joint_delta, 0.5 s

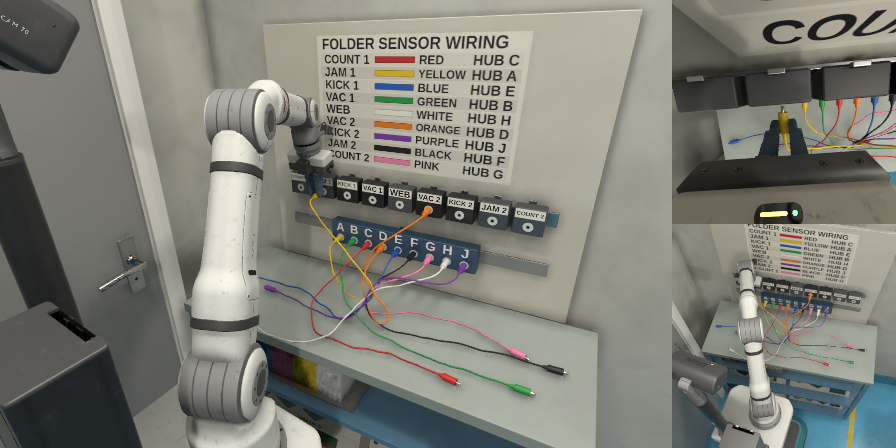R joints -25 23 82 -4 64 21, 611 242 264, 21 3 -98, 10 -100 0, 13. Torso joints 464. Base. Camera -228 -434 671, 73 53 -43, 58 -82 -3

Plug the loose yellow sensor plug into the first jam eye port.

R507530455503512492487 B500500500
